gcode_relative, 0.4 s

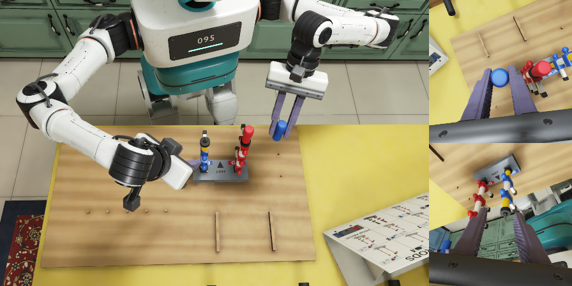R 454 -147 347, -29 43 -86, -83 -56 0, 44. L 451 96 341, 38 -24 -89, -54 -84 0, 26. Base. Camera 766 -221 1103, -39 18 -90, 32 95 5

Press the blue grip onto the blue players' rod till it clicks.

T2 G91 G1 X-23.7 Y-67.3 Z42.7 A0.1 B0.5 C-0.4 S0.6
